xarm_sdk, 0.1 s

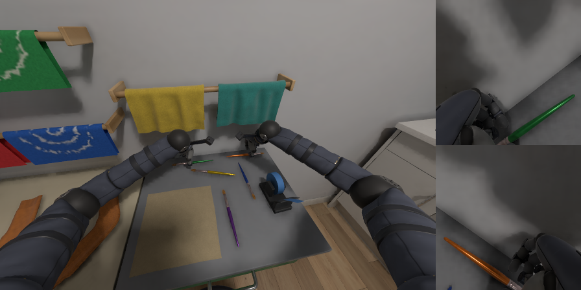R 668 -153 837, 0 0 -100, 99 15 0, 12, tips 18 28 106, 18 65 108, 6 44 75, -10 41 66, -22 39 59. L 615 126 837, 0 0 -100, -99 -14 0, 11, tips 17 -28 106, 17 -66 108, 6 -43 74, -10 -40 66, -22 -39 59. Base. Head 0 39. Camera 136 0 1316, 78 0 -63, 0 -100 0
right.set_servo_cartesian([667.6, -152.5, 837.2, -179.8, 0.2, 98.9])
right.set_gripper_position(107)
right.move_thumb(17.8, 27.6, 106.3)
right.move_index(17.7, 65.5, 107.6)
right.move_middle(6.1, 43.9, 74.6)
right.move_ring(-9.7, 40.6, 66.5)
right.move_little(-21.7, 39.5, 59.2)
left.set_servo_cartesian([615.3, 125.7, 836.9, 179.9, 0.1, -81.7])
left.set_gripper_position(100)
left.move_thumb(17.2, -28.2, 106.3)
left.move_index(17.4, -65.6, 107.9)
left.move_middle(6.3, -43.4, 74.0)
left.move_ring(-9.8, -40.0, 65.7)
left.move_little(-21.6, -39.0, 59.4)
base.move(0.0, 0.0, 0.0)
head.move(0.0, 39.0)

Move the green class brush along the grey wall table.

right.set_servo_cartesian([671.8, -151.6, 835.0, -180.1, 0.3, 98.8])
right.set_gripper_position(111)
right.move_thumb(17.8, 27.5, 106.3)
right.move_index(17.3, 65.9, 107.1)
right.move_middle(6.1, 44.3, 74.4)
right.move_ring(-9.7, 40.6, 66.6)
right.move_little(-21.5, 39.5, 59.2)
left.set_servo_cartesian([617.5, 125.7, 835.7, 180.0, 0.1, -81.7])
left.set_gripper_position(102)
left.move_thumb(17.4, -27.8, 106.7)
left.move_index(17.2, -65.7, 107.9)
left.move_middle(6.2, -43.2, 74.1)
left.move_ring(-9.9, -40.0, 65.8)
left.move_little(-21.4, -39.1, 59.5)
